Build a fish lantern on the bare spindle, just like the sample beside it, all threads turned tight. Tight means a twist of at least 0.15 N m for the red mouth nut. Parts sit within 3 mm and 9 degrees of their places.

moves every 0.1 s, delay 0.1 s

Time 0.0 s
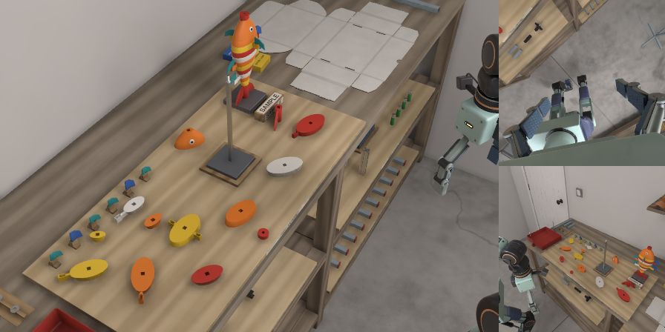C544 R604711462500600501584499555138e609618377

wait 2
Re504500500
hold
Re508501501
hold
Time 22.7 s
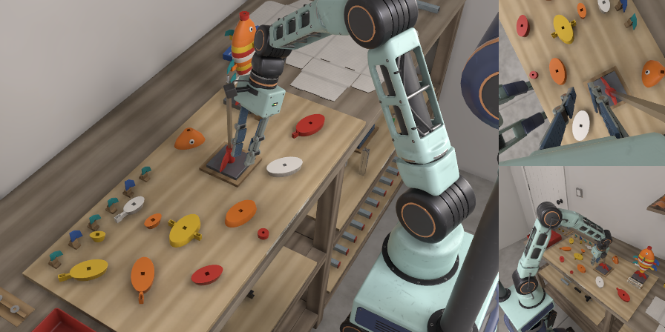C544 R492748515476595479433499574031e552630473

R461499462500511500500
R459500461500510500500
R460500462500510500500
R459500462500511501500
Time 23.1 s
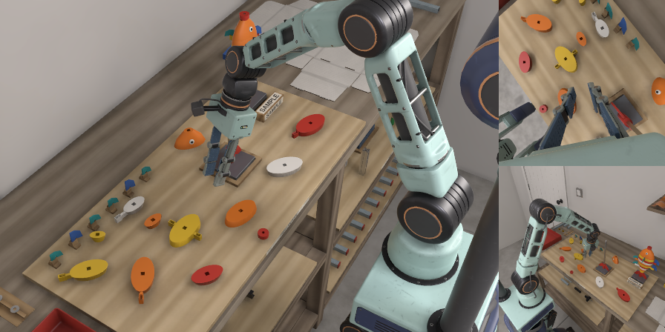C544 R474748499473595483445500584031e547629465

R461500463500511501500
R460499462499511501500
R461500463499510500500e483505480
R461500462500511500500e481506478
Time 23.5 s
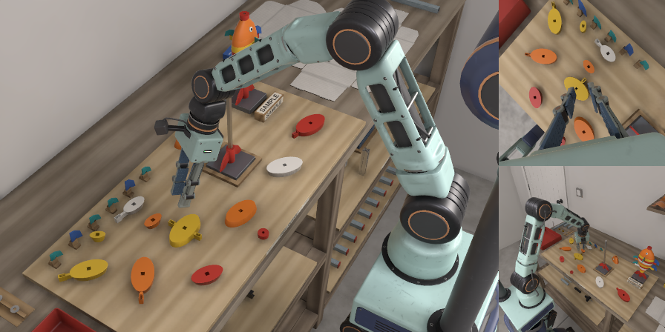C544 R457748483471595487459500591031e540631457

R460500464500511501500e481507479
R460503472500511501500
R458508481500511501500
R456514493500511501500
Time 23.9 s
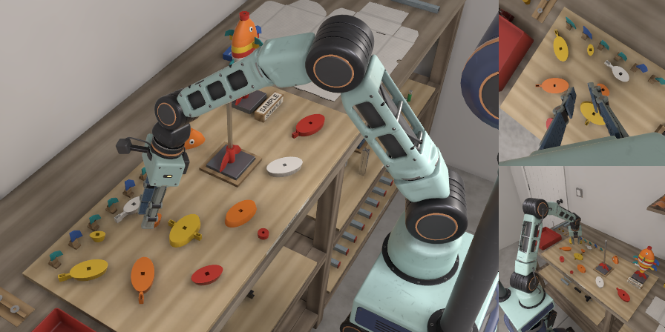C544 R439749470468595492475499597031e530636449

R456517505500510501500
R459519513500509501500
R463518514500509501500
R473513511500507501500
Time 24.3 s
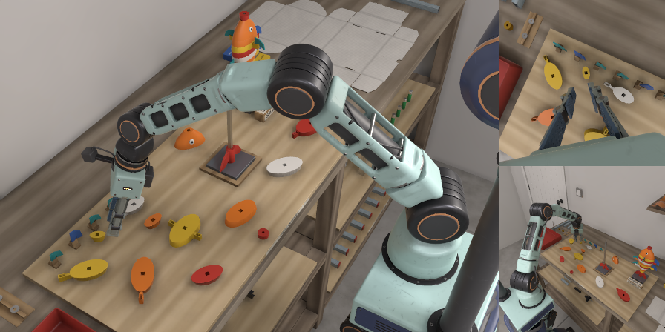C544 R421757474468595497489500599031e516649449

R483508508500504501500
R492503505
R498501502
hold
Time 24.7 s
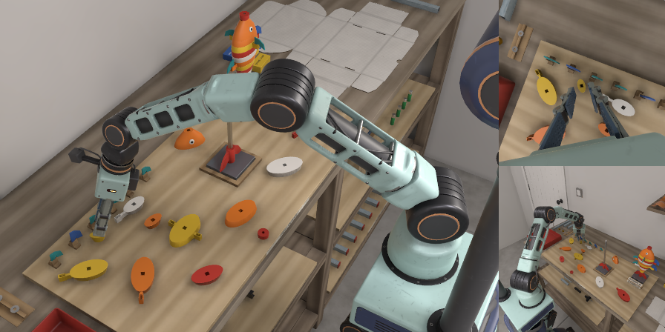C544 R416759476467594498493500600031e512653450

hold
R500502500
R500505500
R501509500
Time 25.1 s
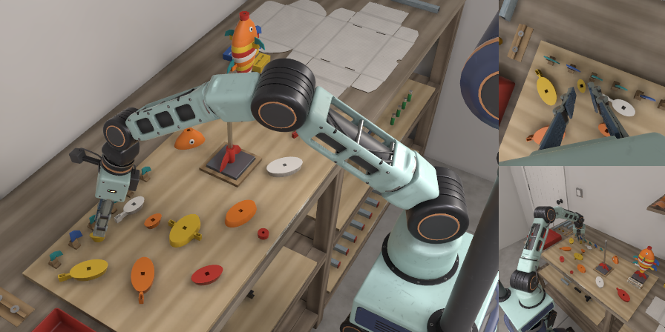C544 R416760476467594498493499600031e512653450

R502513500
R502514500500499500500
R501514500
R500510499
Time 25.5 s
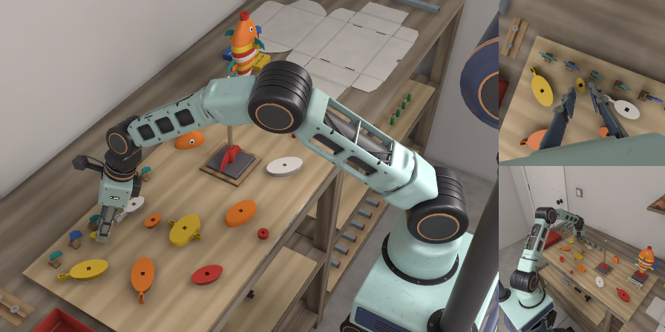C544 R417766476467594498492499600031e511655451

R500506499
R500502500
hold
hold
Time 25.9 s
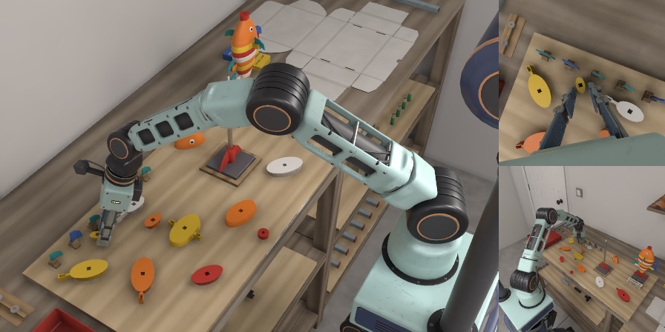C544 R417768476467594498492499600031e510656451

R500500500500500500482
hold
hold
hold
hold
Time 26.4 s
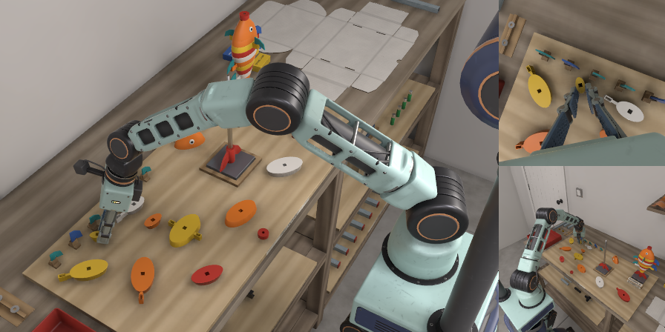C544 R417768476467594498492499600018e510656451

hold
R500498500
R500494500
R502487502
R505479504500498500500
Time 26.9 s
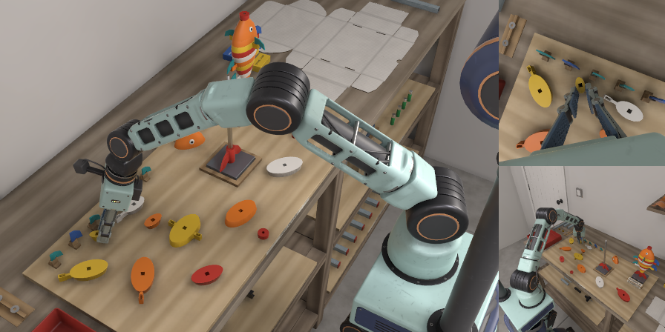C544 R417766476467594498492499600018e511655451

R511473509500496500500
R517469516500493499500e517481507
R523467522500491499500
R528468525500489499500
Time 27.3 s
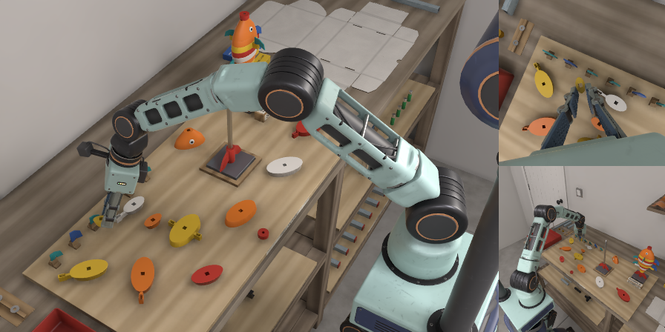C544 R423754481467594496484499599018e519646454

R531466528500488500500
R532466529499488500500
R532467529499488499500
R531468529500487499500
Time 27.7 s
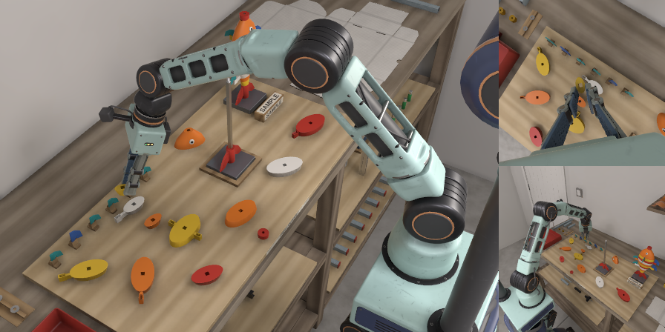C544 R436739493468594490467499595018e531638461

R531467528500487500500
R531467529500488500500
R531467528500488499500
R531467528500488499500
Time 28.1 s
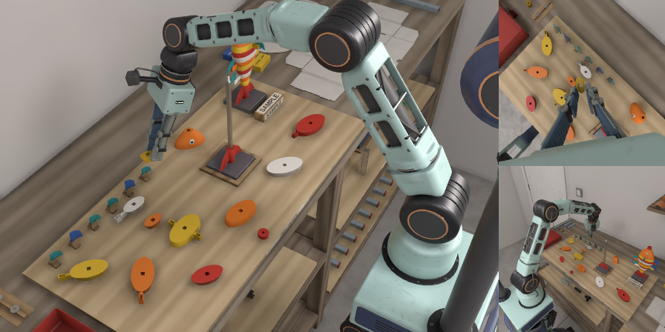C544 R450725505471594485451499587018e540633467

R532467529500488499500
R532467529500488500500
R531467529500488500500
R531467529500488499500
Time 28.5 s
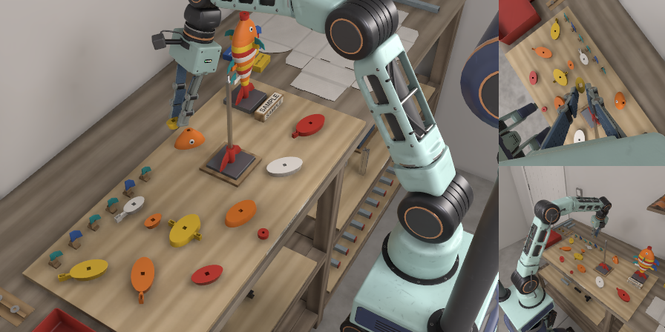C544 R465710517474595480435499576018e546632472

R532471529500488499500e503505514
R533475530500487500500
R533481531500488500500
R531488529500490499500
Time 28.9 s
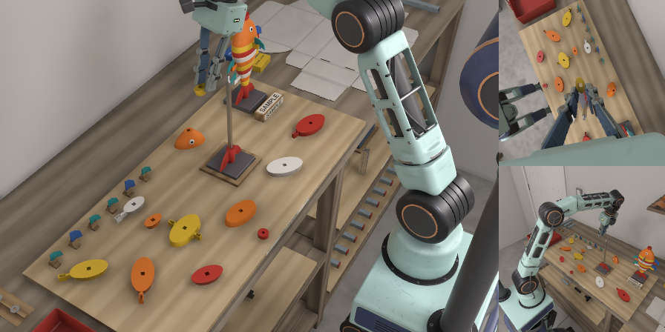C544 R479698530479595476422499563018e548634478

R526493524500492499500
R518497517500494500500
R510499509500497500500
R504500503
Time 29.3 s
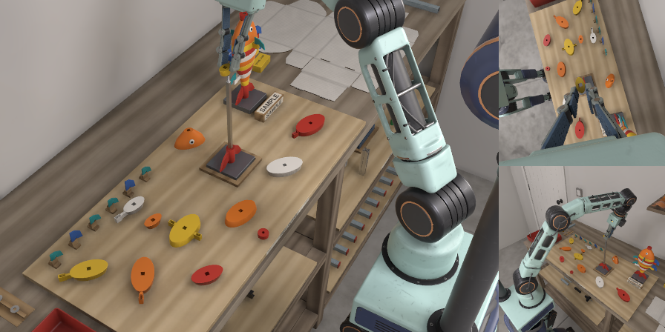C544 R489695538482595474416499555018e549636483

hold
hold
hold
R500501500
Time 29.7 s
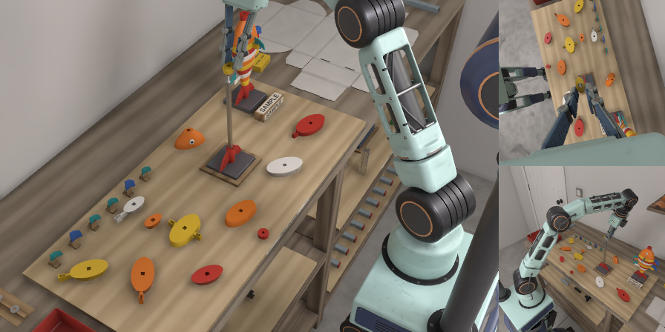C544 R490695539483595474416500554018e550637484

R500502500
R499504500499499500500
R499506500
R499508500
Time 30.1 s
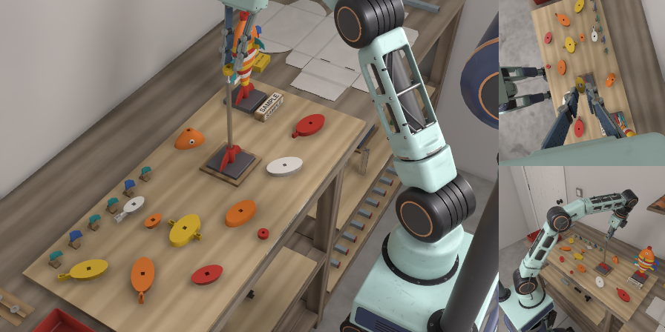C544 R490697539483595473415500553018e549637484

R500509500
R500511500
R499513500
R500518500
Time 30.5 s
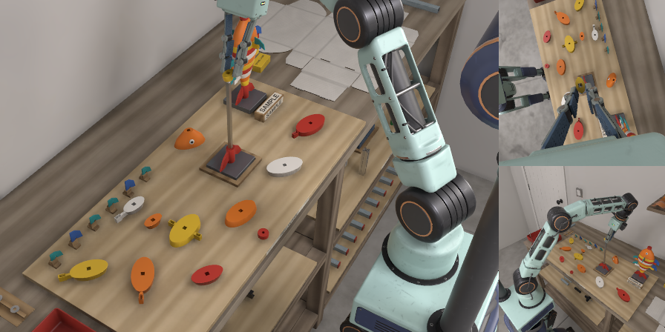C544 R490701539483595472415500553018e549637484

R500523500
R500530500
R500534500
R500538500
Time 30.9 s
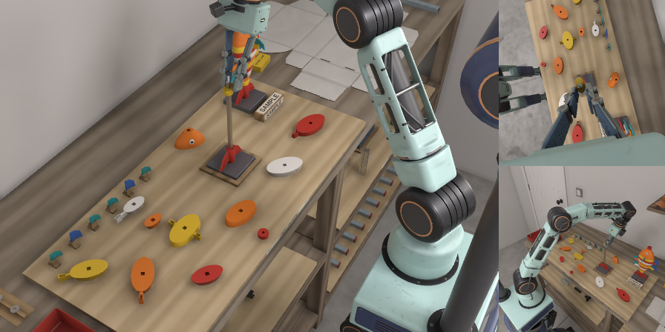C544 R490714539483595472415500553018e549638485

R500539500500500499500
R500541500
R500540500e492507505
R500540500e492508506
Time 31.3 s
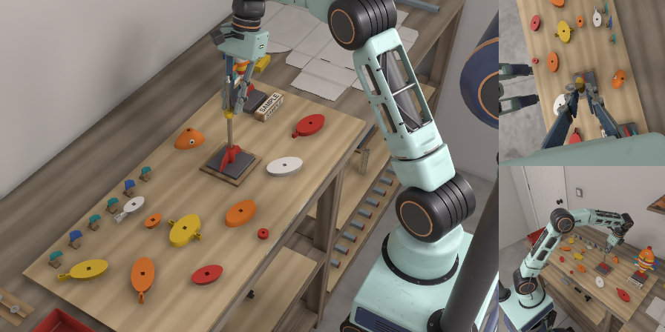C544 R489731539484595472415501553018e546640487

R500540500e493509507
R500537500e494510507
R500532500e494509507
R500525500e495507506
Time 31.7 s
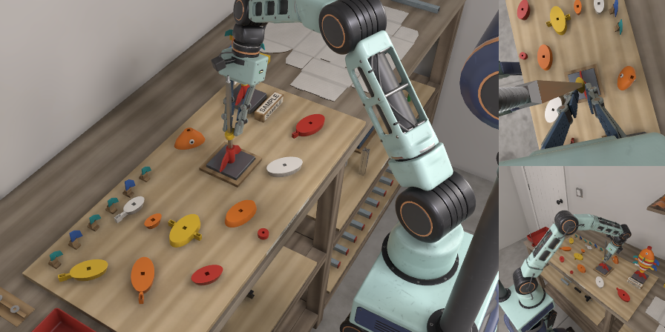C544 R489747539484595472415501553018e543645491

R500517500e497505504
R500510500e498503502
R500505500500500500517e499502501
hold
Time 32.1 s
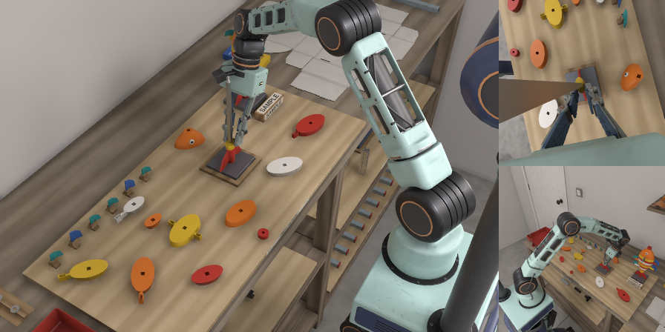C544 R489753539484595472415501553018e542646492

hold
hold
hold
hold
hold
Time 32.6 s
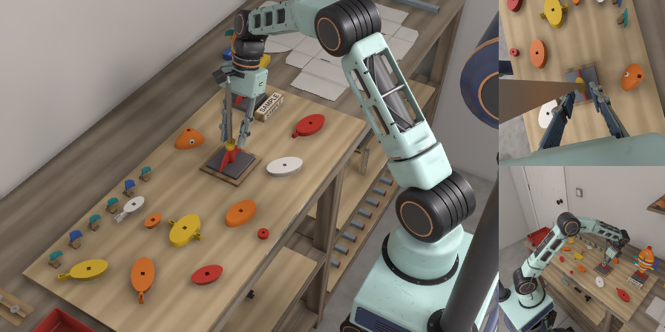C544 R489753539484595472415501553035e542646492

hold
R502497503
R504495507
R508490512
R512487514
R516485509
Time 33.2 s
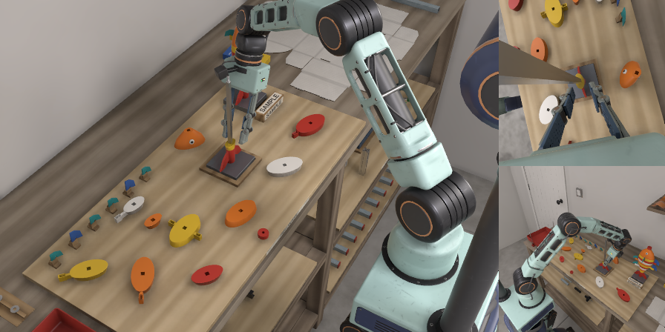C544 R492750543484595472415501553035e544646493

R520485498499501501512
R522485482499502501500
R522487470499502501500
R516490461498502501500
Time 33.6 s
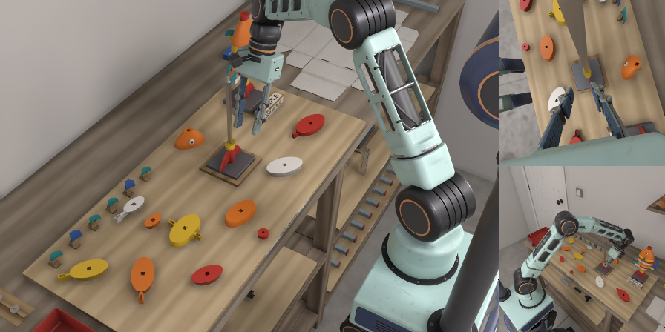C544 R501743539482594472416500555048e551638487

R507493457498502500500
R493495457498502500500
R481497457498502501500
R473499459498502501500
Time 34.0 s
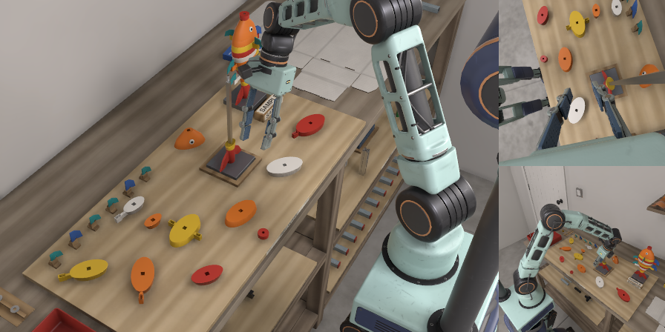C544 R501740521479593470418500558047e555630476

R469500460498502501500
R466500458498503501500
R466499458498503501500e491497484
R467500460498502501500
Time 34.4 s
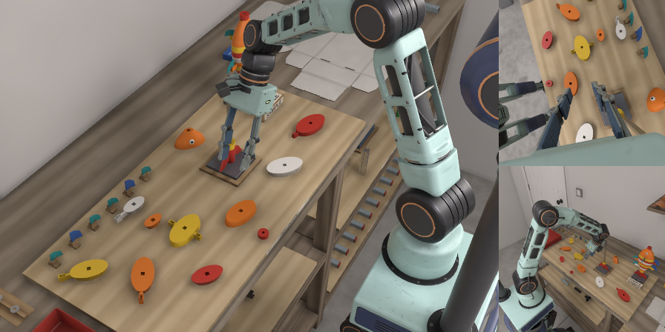C544 R487740503477592469421500561047e553628469

R467501460498502502500
R467502462498503502500
R467503466
R465509476499502502500
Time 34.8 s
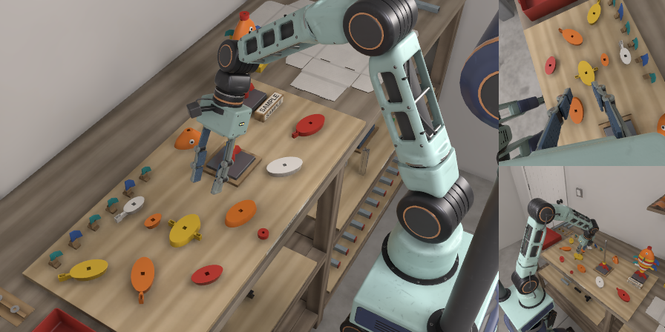C544 R472741487474591468423500564047e548629465

R463517487498503502500
R463524500498503502500
R462530508498502502500
R465530511499502502500
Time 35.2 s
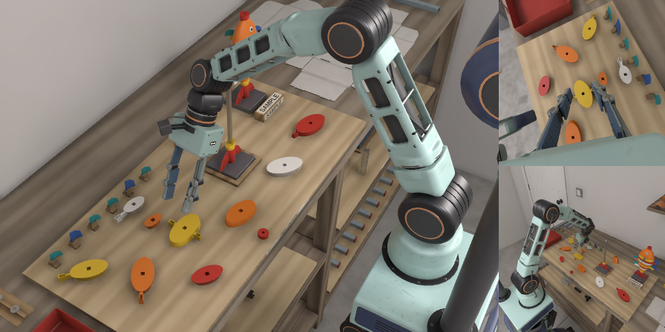C544 R458747482471590467425500566047e540634468

R470526511499502502500
R479518509500502502500
R487512507
R494505503500501501500
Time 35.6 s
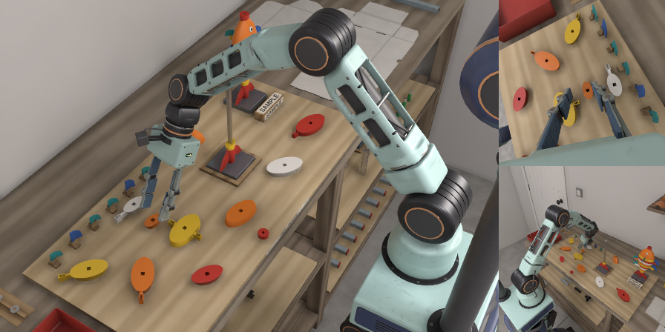C544 R445759487469589466427500568047e528646476

hold
hold
hold
R500503500
